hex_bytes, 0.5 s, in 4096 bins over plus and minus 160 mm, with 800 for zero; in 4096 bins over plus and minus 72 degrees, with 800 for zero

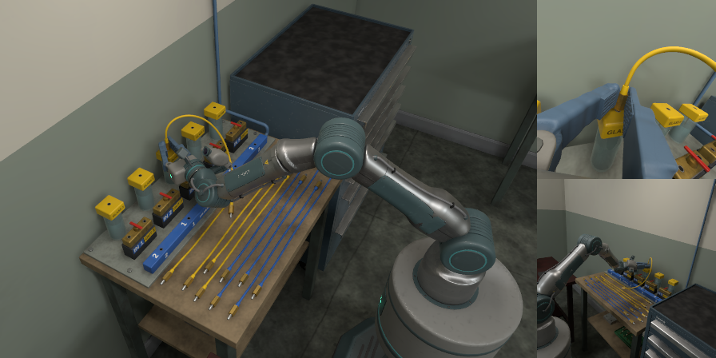R -265 895 1054, -59 -1 80, 80 0 59, 12. Base. Camera 1051, 2 70 71, 100 -3 0

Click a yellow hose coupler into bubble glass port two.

7737FF8058007F7800ED2800800800
